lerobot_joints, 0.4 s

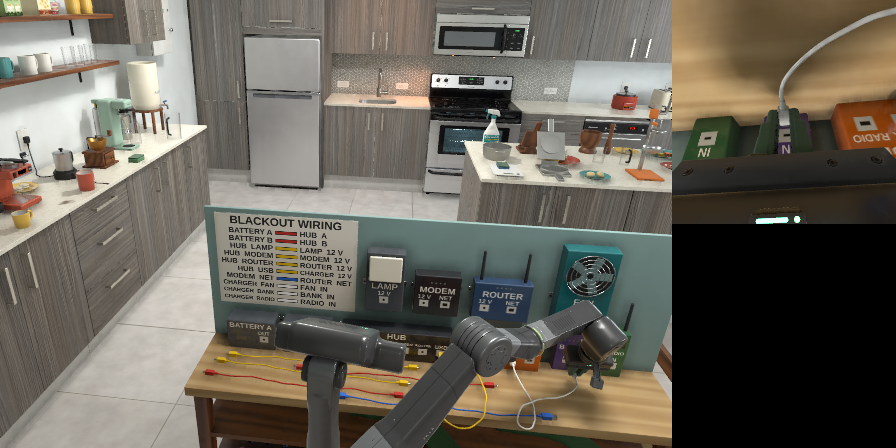R joints 54 60 28 25 75 -57, 543 -611 55, 50 0 -87, 0 100 0, 12. Torso joints 313. Base. Camera -668 -73 983, 91 11 -40, 13 -99 2
{"j1.pos": 53.9, "j2.pos": 60.0, "j3.pos": 27.5, "j4.pos": 24.7, "j5.pos": 75.0, "j6.pos": -56.7, "grip.pos": 11, "t1.pos": 313.4, "forward.pos": 0.0, "left.pos": 0.0, "turn_left.pos": 0.0}

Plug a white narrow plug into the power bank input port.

{"j1.pos": 53.5, "j2.pos": 60.8, "j3.pos": 26.6, "j4.pos": 24.7, "j5.pos": 75.0, "j6.pos": -56.4, "grip.pos": 0, "t1.pos": 313.4, "forward.pos": 0.1, "left.pos": 0.0, "turn_left.pos": 0.0}
